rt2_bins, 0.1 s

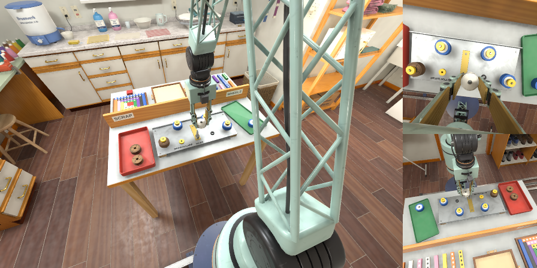R 607 -12 118, 1 -2 -100, 0 -100 2, 51. Camera 53 185 707, 61 -22 -76, -33 -94 0

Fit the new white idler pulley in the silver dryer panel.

0 128 132 124 128 128 128 194
